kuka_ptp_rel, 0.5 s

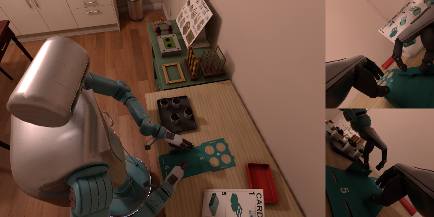R joints -28 33 -4 127 28 -13 -5, 381 -219 32, 55 23 -80, 74 31 60, 27, tips 15 27 124, 21 69 126, 4 69 125. L joints 44 12 -81 102 -20 -45 64, 434 -147 64, 42 -40 -81, -59 56 -58, 30, tips 16 -24 125, 21 -69 125, 4 -69 125. Torso joints 315. Base. Camera 220 -385 917, 21 50 -84, 91 -42 -2

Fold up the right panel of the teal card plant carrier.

R: GRIP(55.4)
R: SET_thumb({thumb_x 0.0, thumb_y -2.8, thumb_z 0.2})
L: PTP_REL {A1 -2.36, A2 -5.97, A3 0.97, A4 -3.56, A5 -3.87, A6 -4.78, A7 0.36}
L: GRIP(30.2)
